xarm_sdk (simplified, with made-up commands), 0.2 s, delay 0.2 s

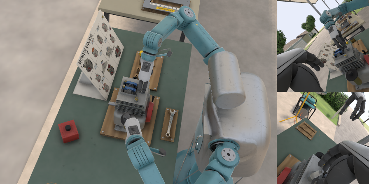R 457 -79 1041, 0 0 -100, 17 98 0, 31, tips 15 24 124, 22 70 125, 4 70 126. L 479 211 1127, 13 -32 -94, -35 87 -34, 82, tips 15 2 125, 21 -96 126, 4 -96 125. Base. Camera 459 779 2169, 1 -59 -81, -99 -14 9
right.set_servo_cartesian([457.2, -79.5, 1040.9, 180.0, 0.0, 170.0])
right.set_gripper_position(271)
right.move_thumb(14.7, 24.0, 124.3)
right.move_index(21.6, 69.5, 125.5)
right.move_middle(3.5, 69.6, 125.7)
left.set_servo_cartesian([479.1, 211.2, 1127.5, -160.0, 0.1, -158.1])
left.set_gripper_position(730)
left.move_thumb(15.0, 1.8, 124.6)
left.move_index(20.7, -95.6, 125.7)
left.move_middle(4.1, -95.7, 125.5)
base.move(0.0, 0.0, 0.0)

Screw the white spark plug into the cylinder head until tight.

right.set_servo_cartesian([457.4, -79.5, 1055.4, 180.0, 0.0, 170.0])
right.set_gripper_position(268)
right.move_thumb(14.4, 23.8, 124.2)
right.move_index(22.0, 69.1, 125.1)
right.move_middle(3.6, 69.5, 125.7)
left.move_thumb(15.0, 2.2, 124.8)
left.move_index(20.7, -95.8, 125.7)
left.move_middle(4.1, -96.2, 125.5)
